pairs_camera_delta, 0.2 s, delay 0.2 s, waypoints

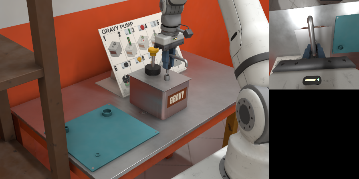R 125 -94 1289, -1 88 48, -72 32 -61, 20. Base. Camera 1480, 1 -88 -47

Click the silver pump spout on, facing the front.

position x=+0 y=+5 z=+3 grip=-7 | base forward=+0 left=+0 turn_left=+0.0
